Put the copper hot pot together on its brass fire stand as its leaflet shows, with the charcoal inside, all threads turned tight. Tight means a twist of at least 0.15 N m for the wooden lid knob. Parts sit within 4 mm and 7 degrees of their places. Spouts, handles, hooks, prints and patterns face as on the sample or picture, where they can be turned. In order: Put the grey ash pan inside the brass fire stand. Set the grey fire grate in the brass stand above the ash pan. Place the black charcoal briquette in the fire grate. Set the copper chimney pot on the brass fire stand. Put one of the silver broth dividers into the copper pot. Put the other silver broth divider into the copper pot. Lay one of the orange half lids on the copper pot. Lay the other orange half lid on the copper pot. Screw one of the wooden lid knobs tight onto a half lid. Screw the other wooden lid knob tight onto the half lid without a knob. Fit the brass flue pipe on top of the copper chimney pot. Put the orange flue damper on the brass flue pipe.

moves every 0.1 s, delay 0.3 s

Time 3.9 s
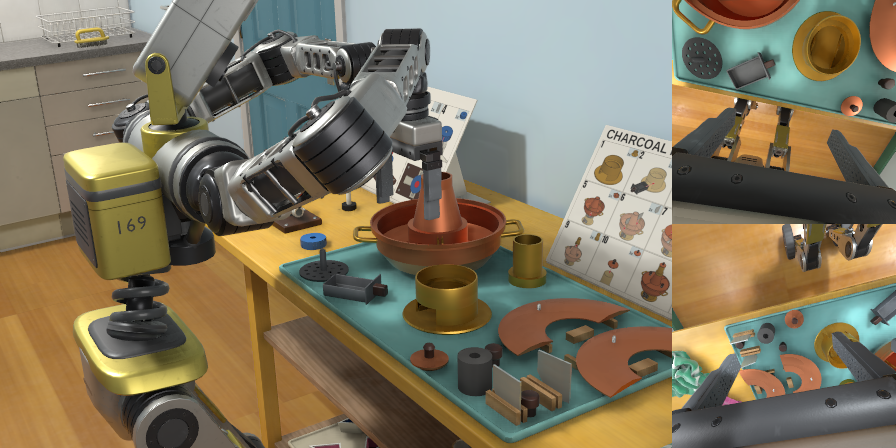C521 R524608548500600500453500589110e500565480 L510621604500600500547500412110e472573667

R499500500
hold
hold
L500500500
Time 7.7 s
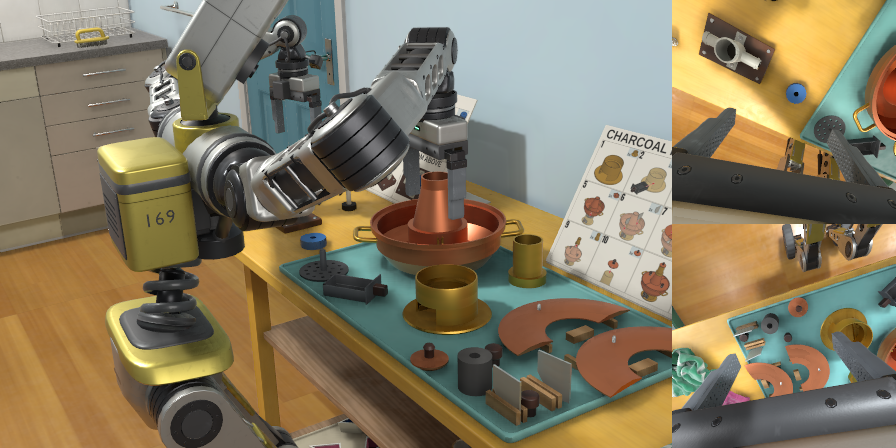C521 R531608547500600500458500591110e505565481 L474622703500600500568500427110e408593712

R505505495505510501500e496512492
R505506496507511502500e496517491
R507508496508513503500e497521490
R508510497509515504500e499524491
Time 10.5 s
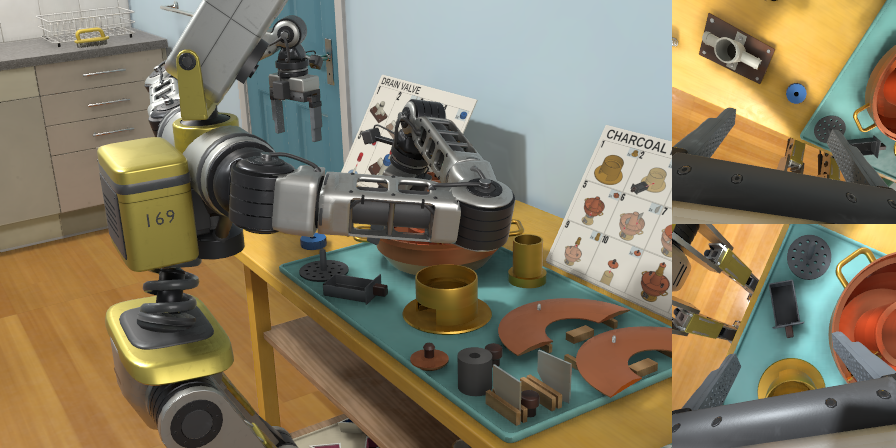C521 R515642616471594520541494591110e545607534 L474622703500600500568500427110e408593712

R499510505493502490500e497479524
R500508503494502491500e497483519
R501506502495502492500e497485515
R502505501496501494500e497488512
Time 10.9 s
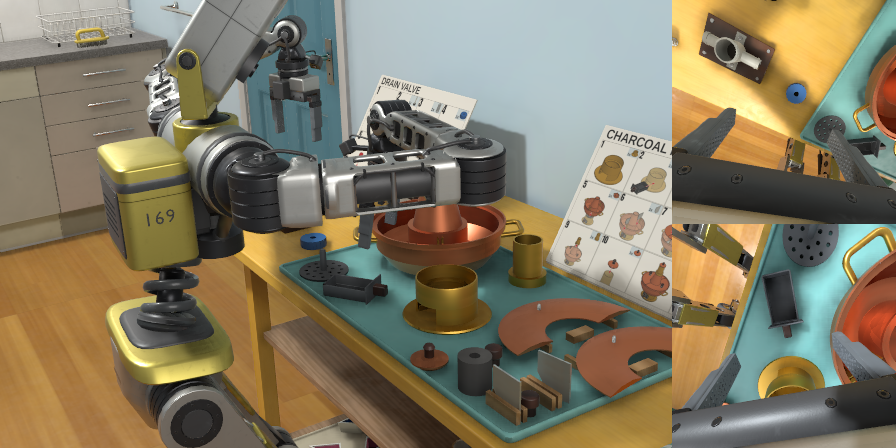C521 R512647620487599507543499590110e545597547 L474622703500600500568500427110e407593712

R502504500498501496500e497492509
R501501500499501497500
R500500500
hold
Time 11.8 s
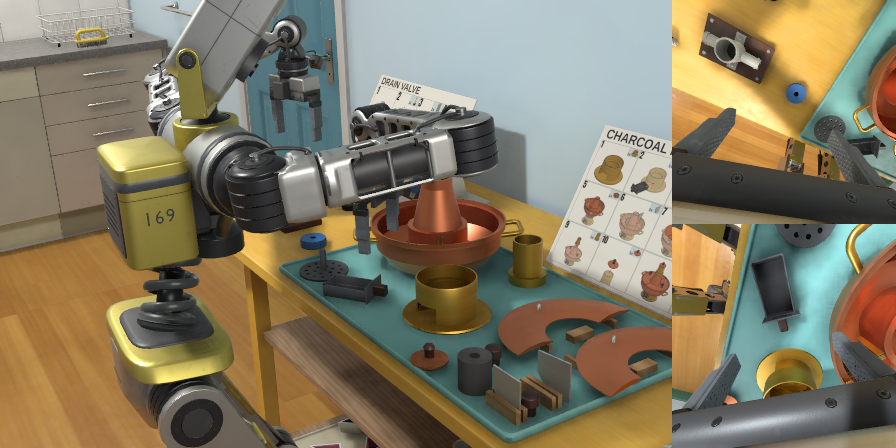C521 R513650620500600500546500589110e543589556 L474622703500600500568500427110e407592712

R499531500500500501465
R500528500
R500519500
R500509500
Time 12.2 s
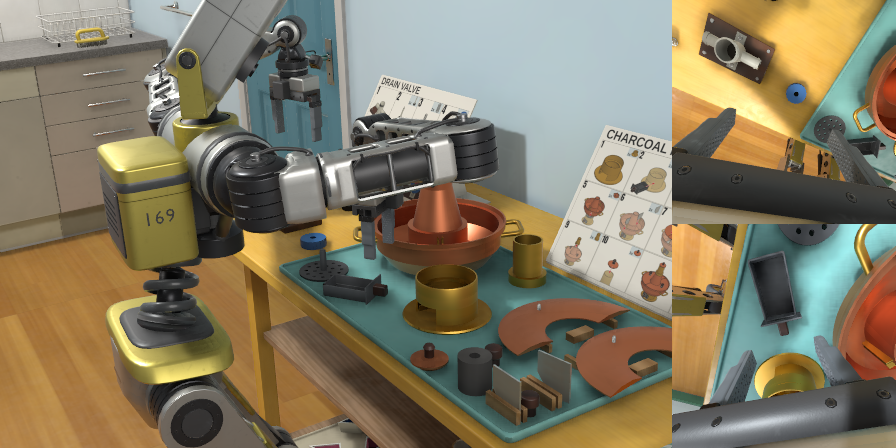C521 R512656620500600500545500589068e544592556 L474622703500600500568500427110e407592712

hold
hold
R500505499
R500511499
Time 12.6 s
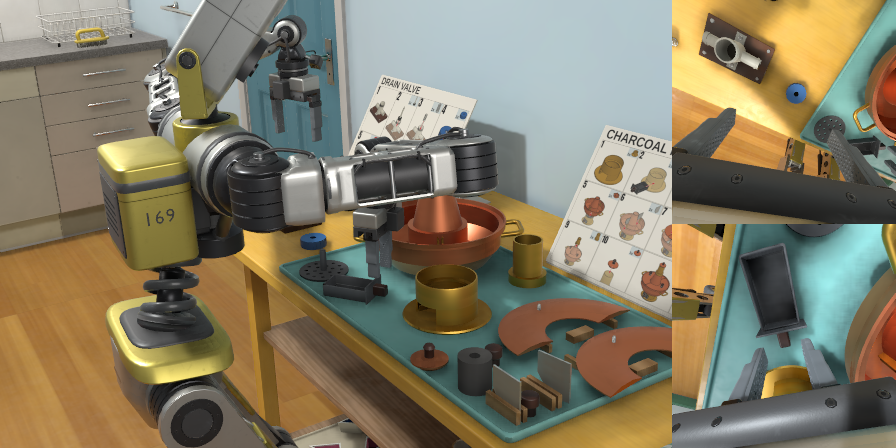C521 R512665620500600500545501589042e544597557 L474622703500600500568500427110e407592712

R500519499
R500523500
R500520500
R500513500
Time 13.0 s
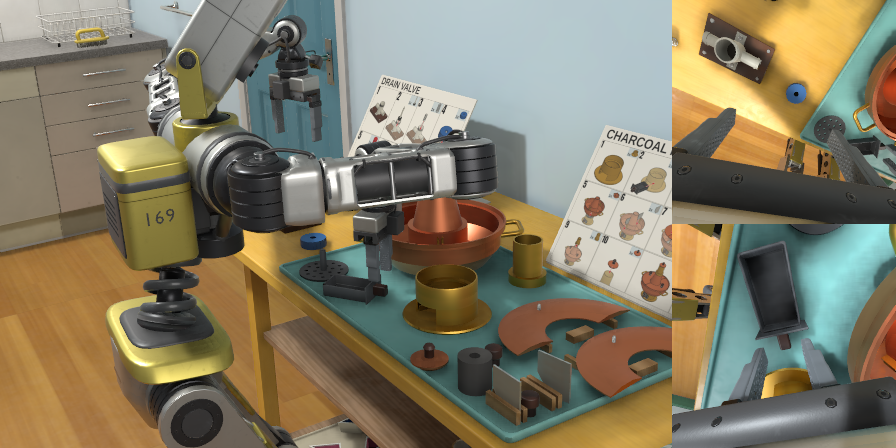C521 R512668620500600500545500589042e544598557 L474622703500600500568500427110e407592712

R500506500
hold
hold
R500500500501500499460
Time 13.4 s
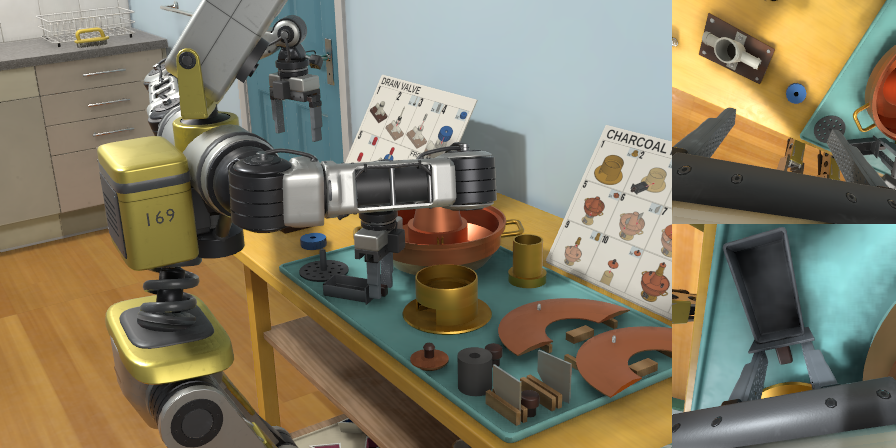C521 R512676620500600500545500589042e543603557 L474622703500600500568500427110e407592712

R500500500501500499460
R500500500500500500464
hold
hold
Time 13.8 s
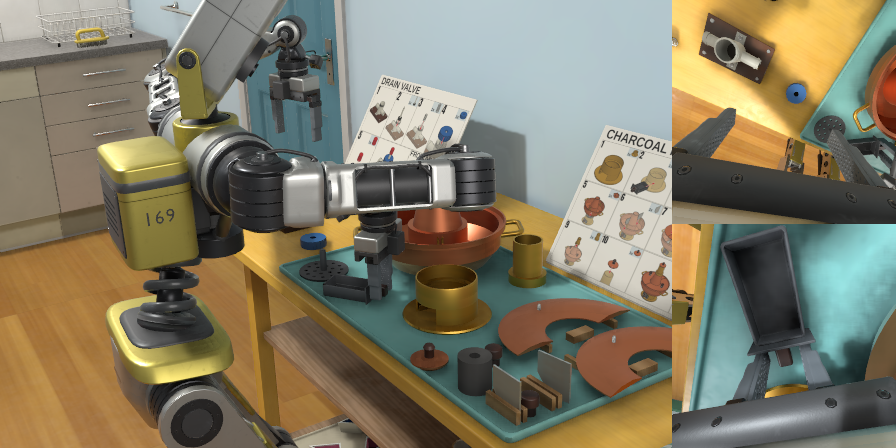C521 R512676620500600501545499589020e543603557 L474622703500600500568500427110e407592712

hold
R500493500500501500500
R500487499500503500500
R499485498500508500500
R497486496500514500500
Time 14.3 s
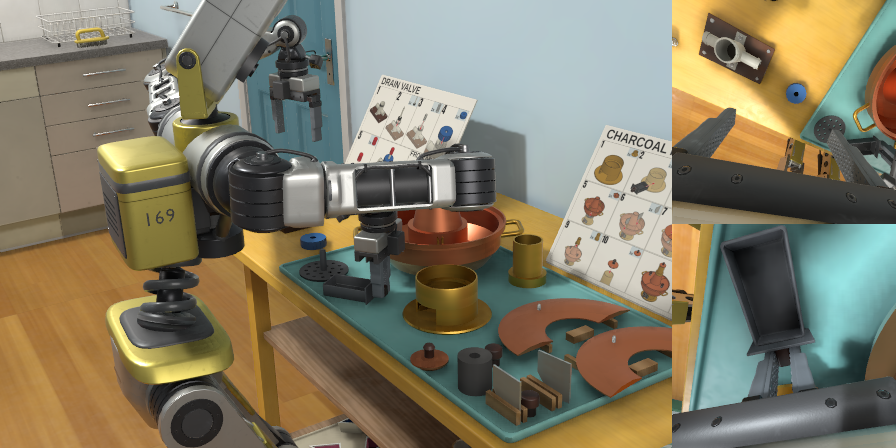C521 R512676620500600500545500589015e543603557 L474622703500600500568500427110e407592712

R494490493500517500500
R493494491500518500500
R493496489500519500500
R492496489500519501500
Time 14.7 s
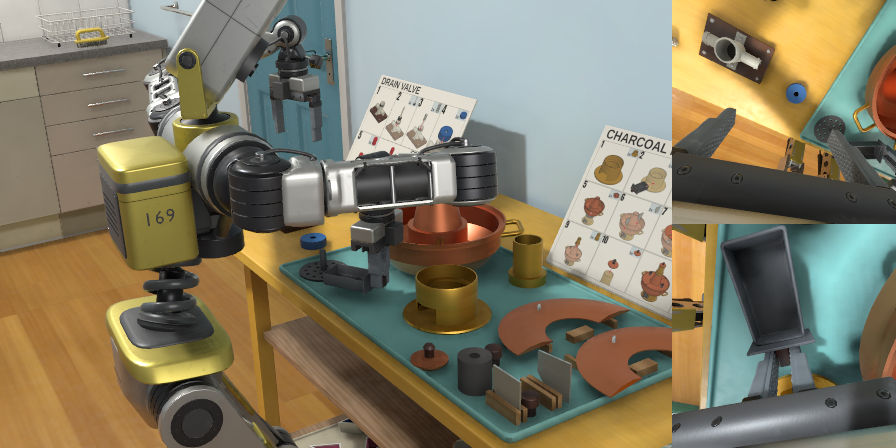C521 R512671619500600500556500583015e544600556 L474622703500600500568500427110e407592712

R492497489500519501500e501497494
R492498488500519500500
R492498488500519500500
R492499488500518500500
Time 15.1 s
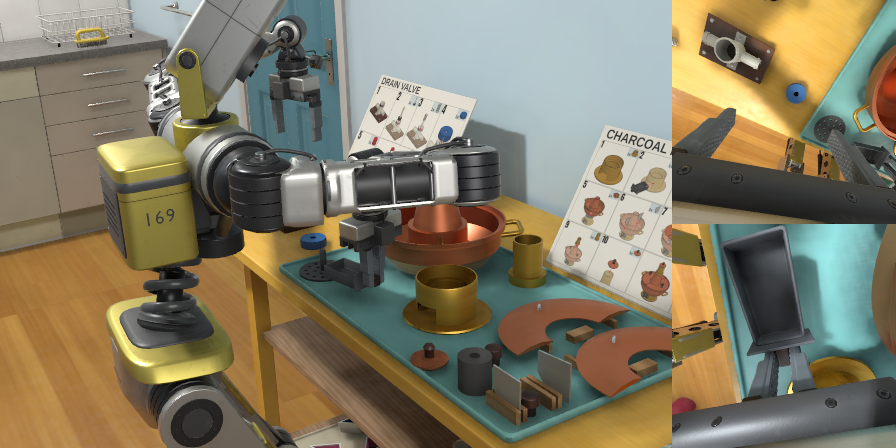C521 R509669614500600500577500564015e544600553 L474622703500600500568500427110e407592712

R492499488500518500500
R493499487500519500500
R494500487500519500500
R494500487500519500500
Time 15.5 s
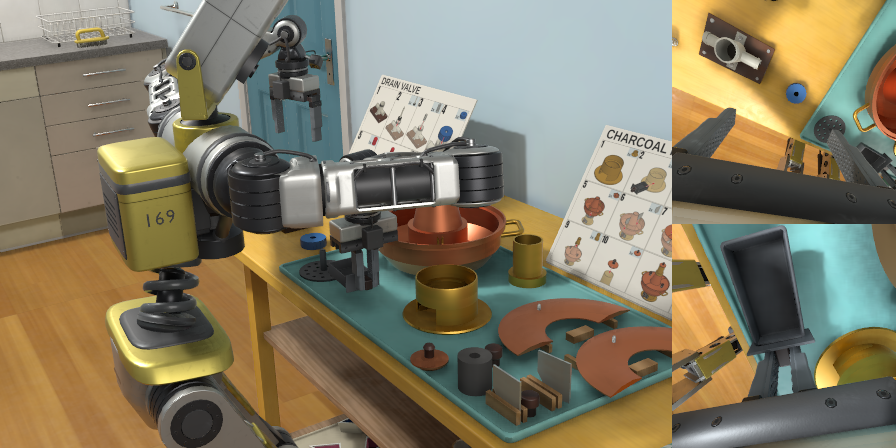C521 R505668609500600500592499540015e545599550 L474622703500600500568500427110e407593712

R494500487500519501500
R494500487500519501500
R494500487500518500500
R495500487500518500500
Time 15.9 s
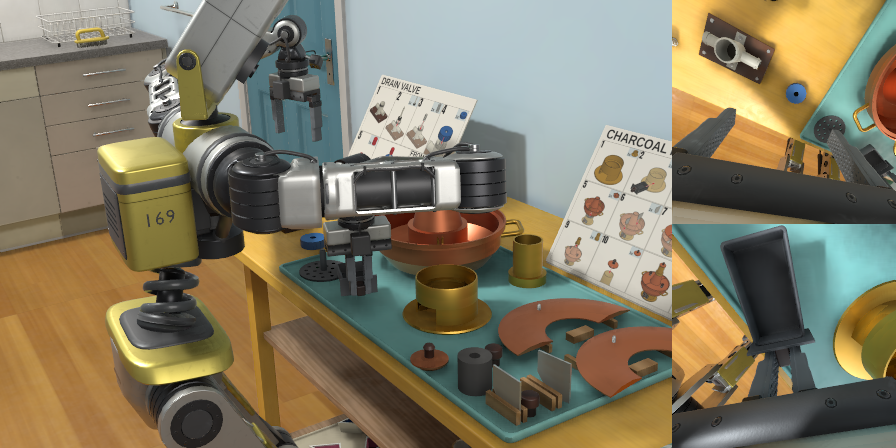C521 R503668603501600500599499512015e545600547 L474622703500600500568500427110e407593712

R496500487500519500500
R496500486500519500500
R497500486500519500500e500500488
R497501486500519500500e500499488
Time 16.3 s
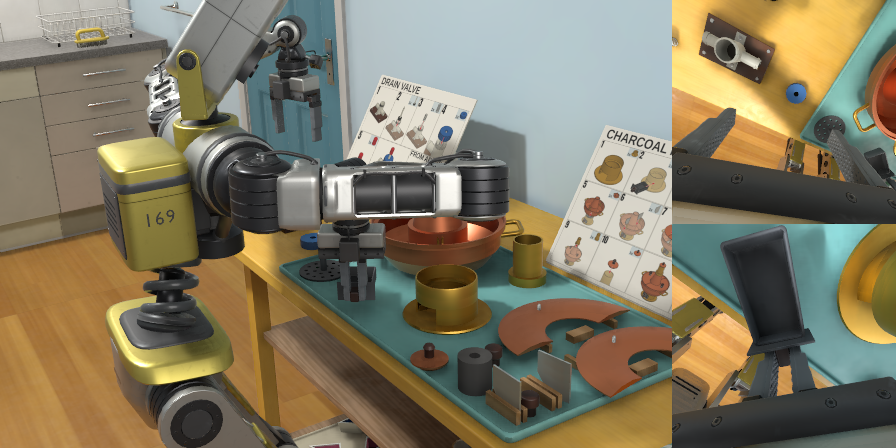C521 R500668598500600500599500483015e546602542 L474622703500600500568500427110e407593712

R497501487500518500500
R497502487500518500500
R499502486500519500500
R502502486500519500500
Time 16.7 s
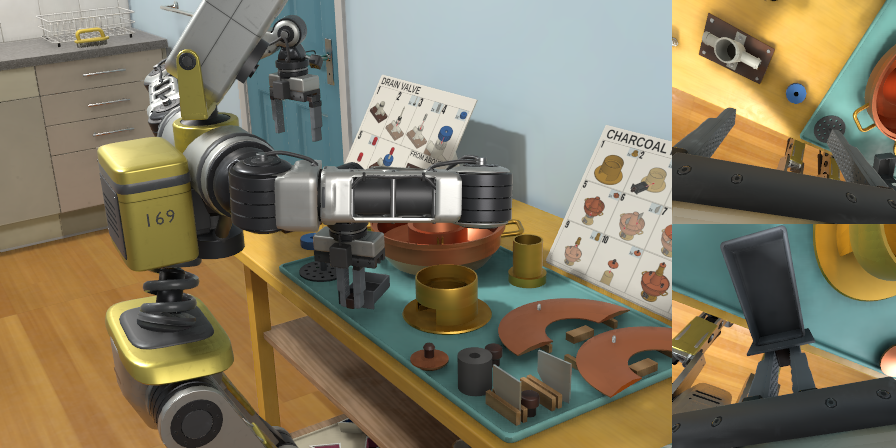C521 R499668591500600500590500455015e546602537 L474622703500600500568500427110e407593712

R506501486500518500500
R510501486499518500500
R510504488499518500500
R508507491500516500500
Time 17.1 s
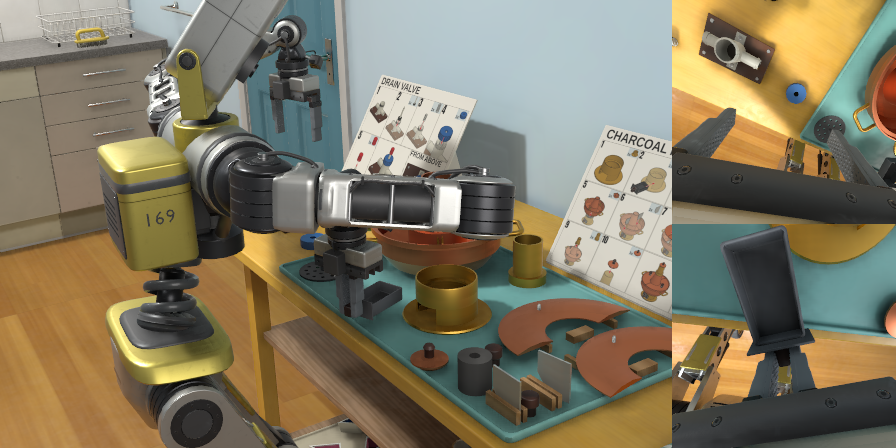C521 R499669585500600500573500432015e545604531 L474622703500600500568500427110e407593712

R504510495500510499500
R501512498500504499500
R500508500
hold
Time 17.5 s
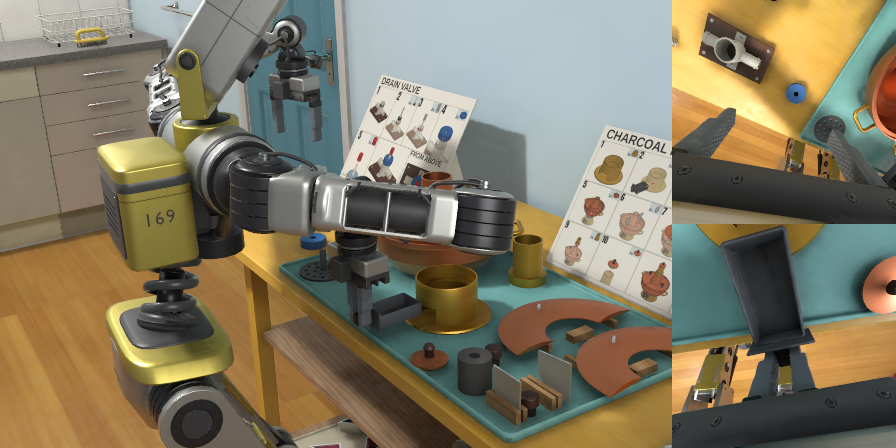C521 R503671580500600500553500415015e543606521 L474622703500600500568500427110e407593712

hold
R504500502
R508501504
R513501506
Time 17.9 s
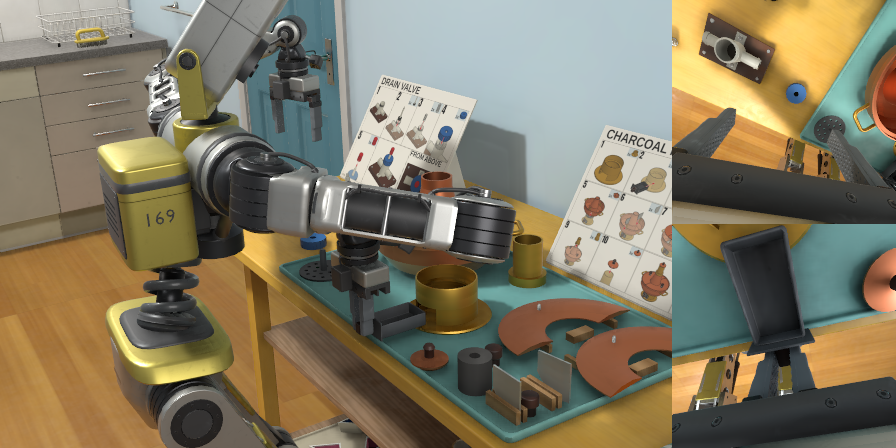C521 R503674580500600500550499413015e543608521 L474622703500600500568500427110e407593712

R517500509e501494501
R521500511500500499500e502493502
R525500513e502494503
R526500514
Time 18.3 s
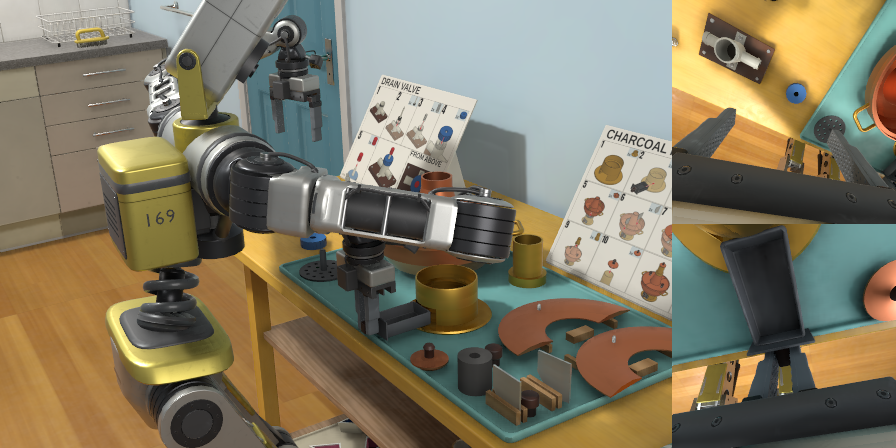C521 R506675581500600499550499413015e543608521 L474622703500600500568500427110e407593712

R525500514
R521500512
R517500509
R512501506
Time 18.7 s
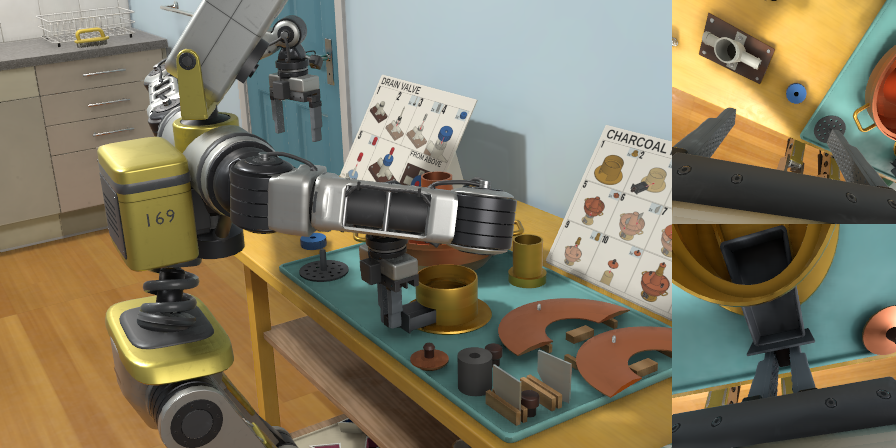C521 R517675587501600499550499413015e544605522 L474622703500600500568500427110e407593712

R507501504
R503501502
R501501500
hold
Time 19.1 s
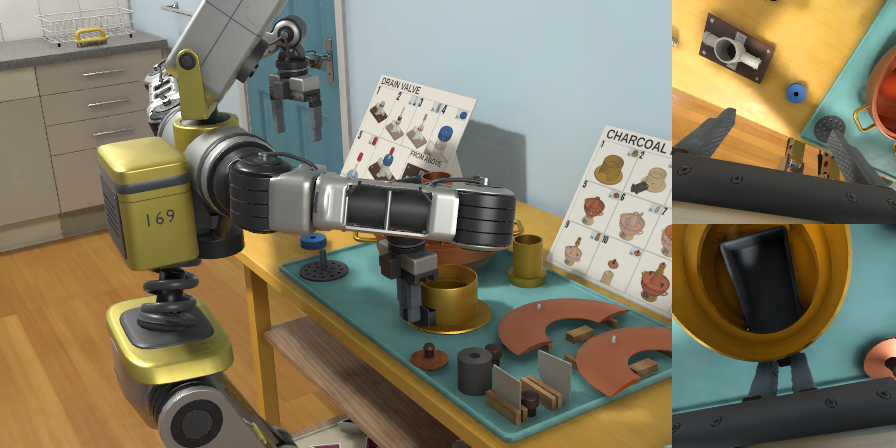C521 R524675591501600500550499413015e544605524 L474622703500600500568500427110e407593712

hold
R500501499500501500519
hold
hold
hold
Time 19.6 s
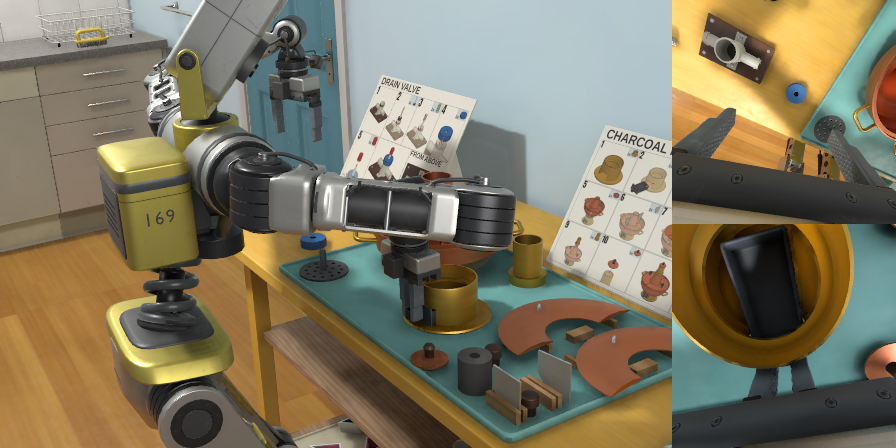C521 R525675592501600500550499413015e544605524 L474622703500600500568500427110e407593712

hold
hold
R500492500500500500505
R499484500
R498475500501498500500
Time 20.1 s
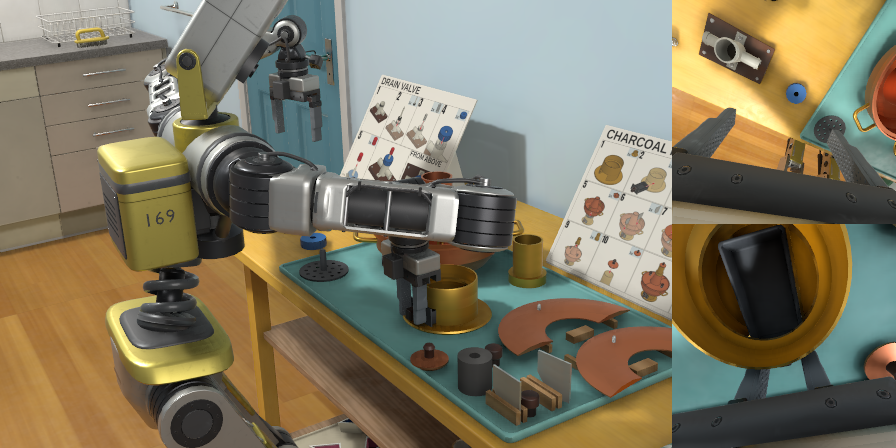C521 R525675592501600500549499413034e544605524 L474622703500600500568500427110e407593712

R495470503501495499500
R486475511501491498500
R476483521501487497500e507489529
R474489531502485497500e506492540
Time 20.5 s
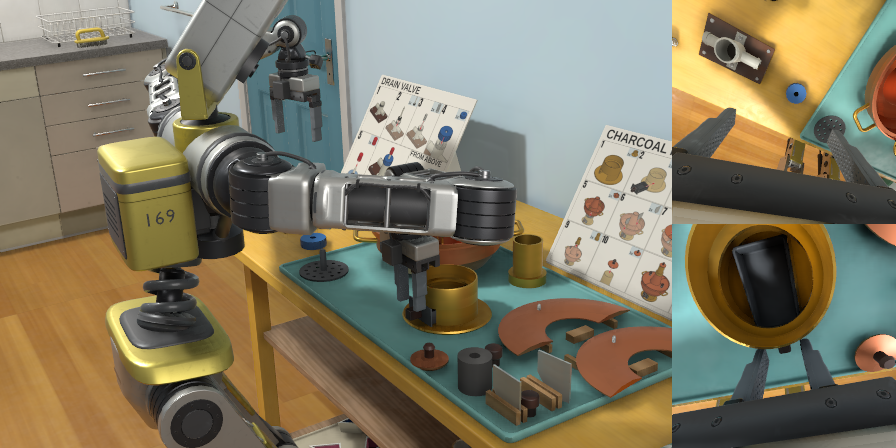C521 R524667592501600501551500414039e544602523 L474622703500600500568500427110e407593712

R475492538503483497500e503495547
R477494542504482497500e500498548
R477495544504483497500e497499548
R476496544504483497500e493497548
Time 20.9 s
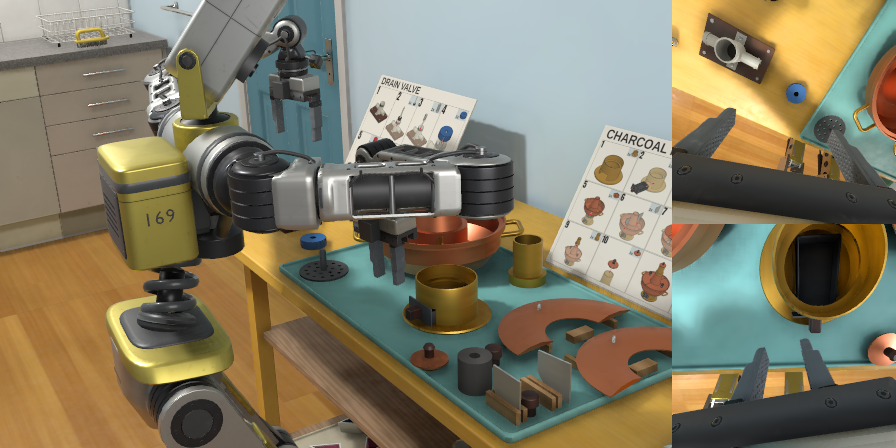C521 R514660602505600504567499426039e546597534 L474621703500600500568500427110e407592712

R476497544504483498500
R476498543504483498500
R475498543504483498500
R475500542505483498500
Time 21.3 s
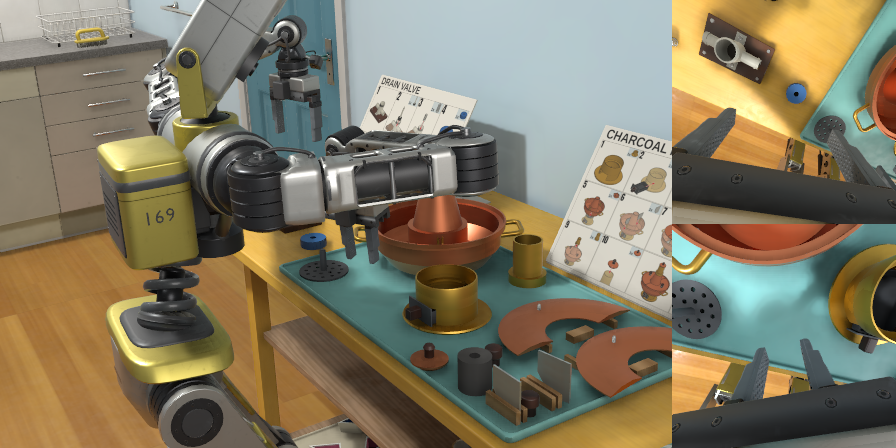C521 R503658621508599511584499446039e544596556 L474622703500600500568500427110e407592712

R476501541505483499500
R478504538505483499500
R481507533505485499500
R488511521503489500500
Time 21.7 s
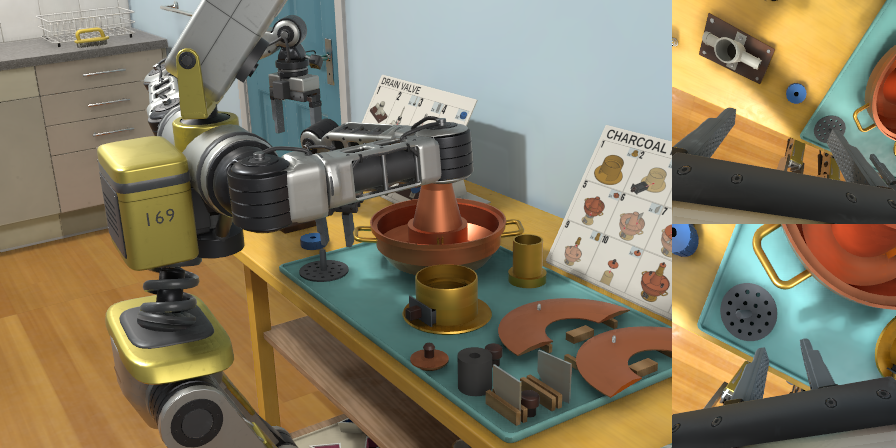C521 R492657640506598519595500470039e537597574 L474622703500600500568500427110e407592712

R496512510502494500500
R499508504501497500500
R500502501501499500500
hold
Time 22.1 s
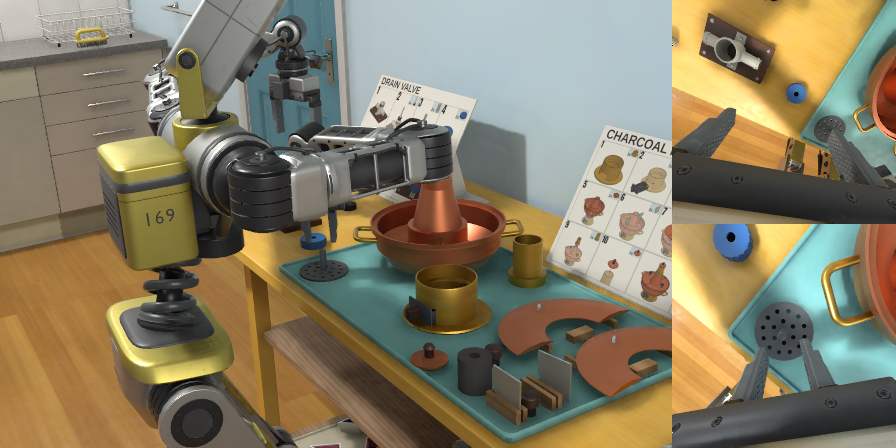C521 R485661651503597525599500489039e531600584 L474622703500600500568500427110e407592712

hold
R501505501
R501511503
R500519504
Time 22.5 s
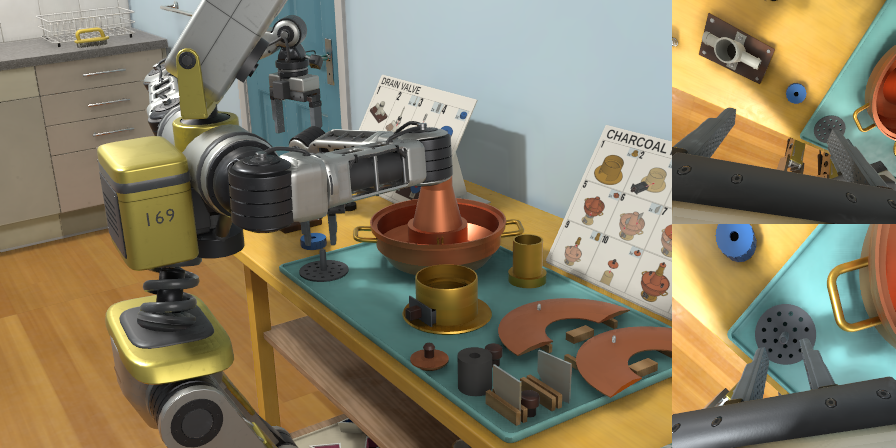C521 R485662652502596526600500491039e531601584 L474622703500600500568500427110e407592712

R500523506
R501520505
R501513503
R500507502
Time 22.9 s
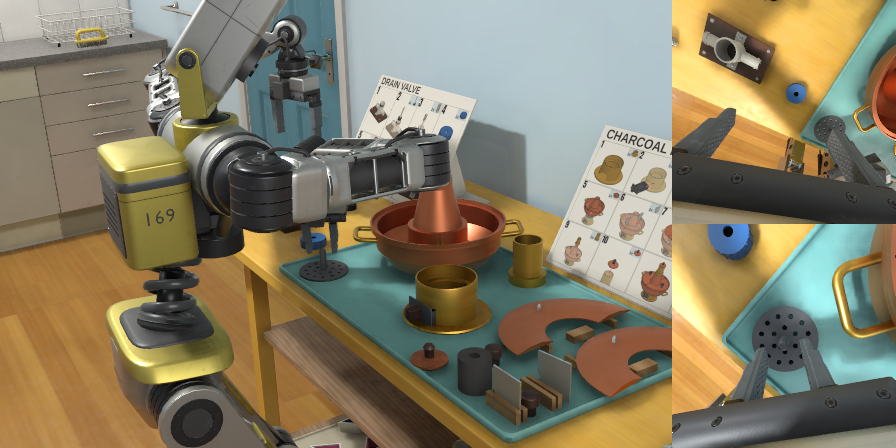C521 R485668653502597526600500491039e530603584 L474622703500600500568500427110e407592712

hold
R500500500
hold
R500499500500500500461
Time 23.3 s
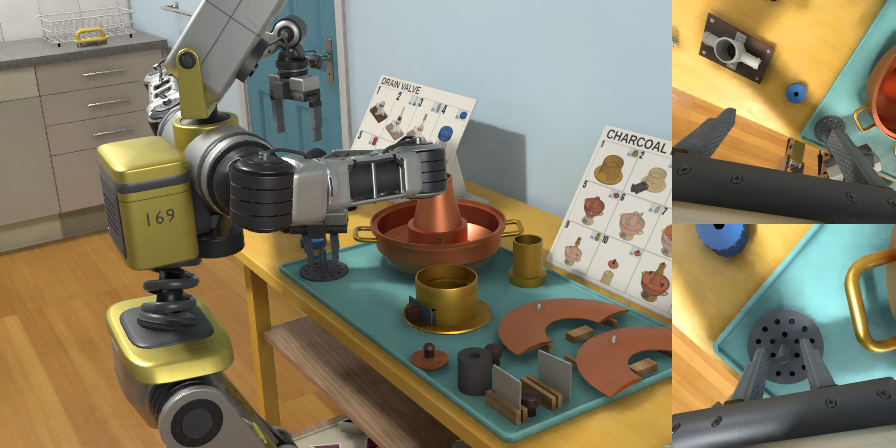C521 R485673655502596526600500491039e529607586 L474622703500600500568500427110e407592712

hold
R500500500
hold
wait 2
R500493500
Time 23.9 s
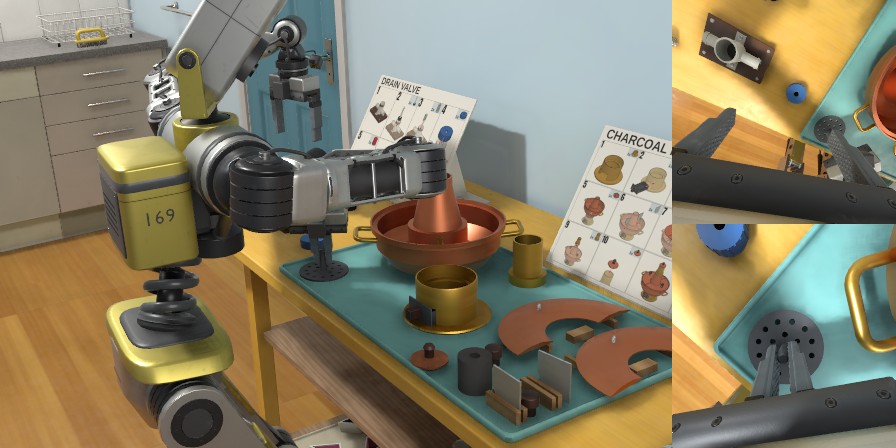C521 R485673655502596526600500491012e529607586 L474622703500600500568500427110e407592712

R501485498
R506480490
R512479479
R518481468
R522484462
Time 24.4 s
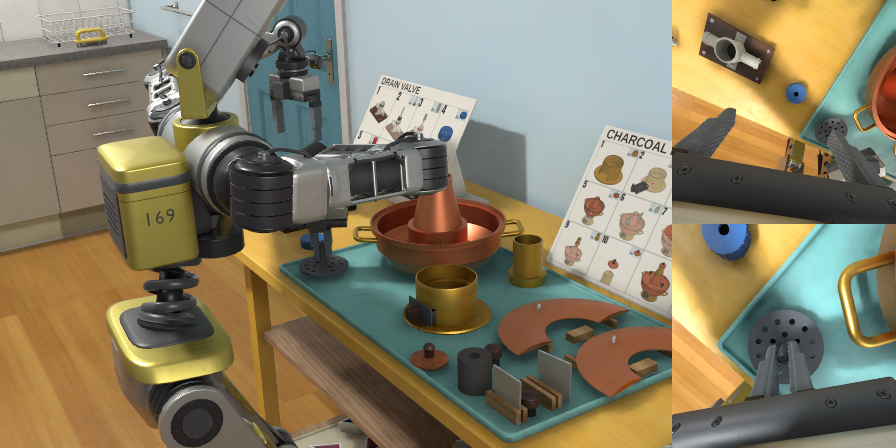C521 R485669654502596526600500491012e529605585 L474622703500600500568500427110e407592712

R525484460
R527484461
R529483462e514485452
R531483463
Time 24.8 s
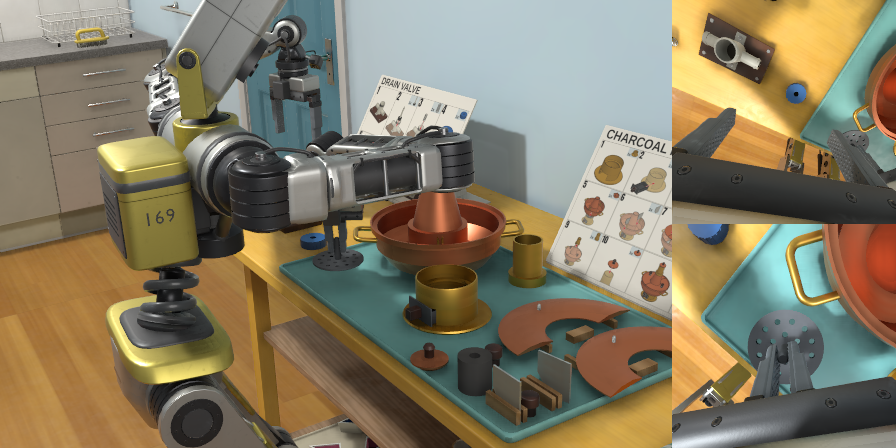C521 R494661640502596527600500491012e538600573 L474622703500600500568500427110e407592712

R533483465
R535485468
R538487470
R540489471
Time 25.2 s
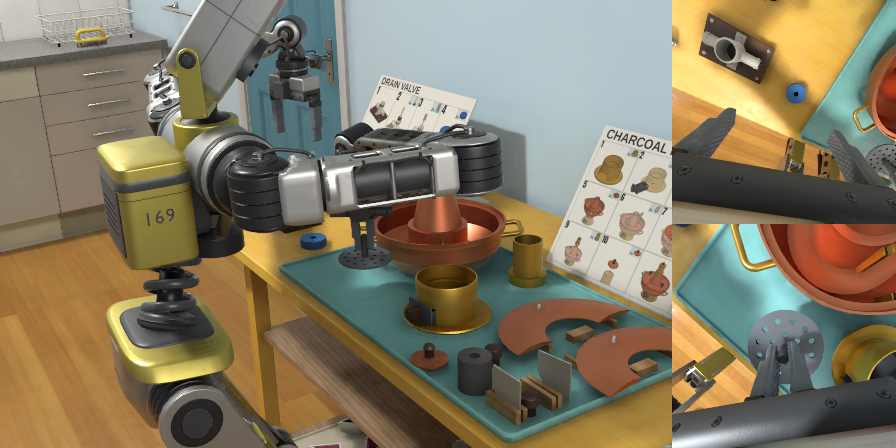C521 R508654624502596526600500491012e545595551 L474622703500600500568500427110e407592712

R541491472
R540494473
R536498476
R530502481
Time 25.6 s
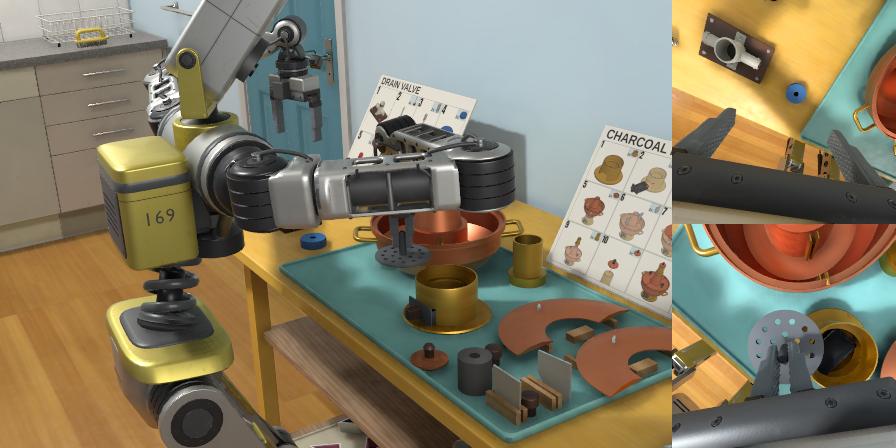C521 R525649611502596526600500491012e545593530 L474622703500600500568500427110e407592712

R518507489
R507511495
hold
R500502500
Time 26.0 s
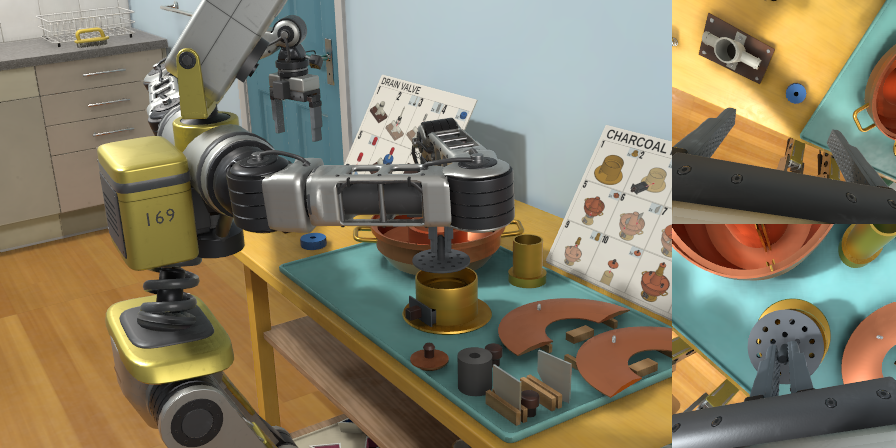C521 R540649602502596526600500491012e542594516 L474622703500600500568500427110e407592712

hold
hold
R500502500
R500505500
R500508500e500500500
